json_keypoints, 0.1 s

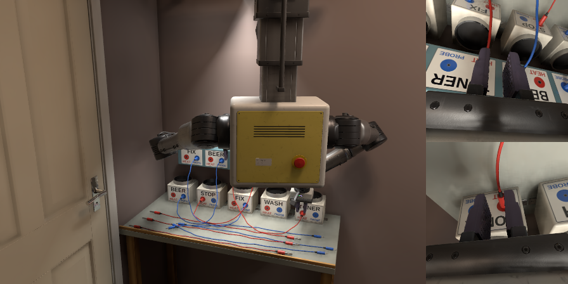R 377 -169 99, 19 -6 -98, 33 94 0, 21. L 497 161 304, 13 -1 -99, 18 98 1, 21. Base. Camera -1231 137 838, 96 6 -26, 6 -100 -1
{"right": {"points": [354.1, -161.5, 216.2, 370.3, -188.4, 98.6, 383.7, -150.0, 98.7]}, "left": {"points": [481.9, 161.8, 422.8, 500.5, 180.6, 304.0, 493.4, 140.6, 303.6]}, "base": [0.0, 0.0, 0.000]}

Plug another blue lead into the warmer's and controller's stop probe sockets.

{"right": {"points": [344.8, -161.5, 220.6, 356.3, -189.9, 102.8, 374.6, -153.5, 102.9]}, "left": {"points": [458.9, 182.6, 410.9, 473.5, 205.8, 292.3, 475.4, 165.3, 291.6]}}
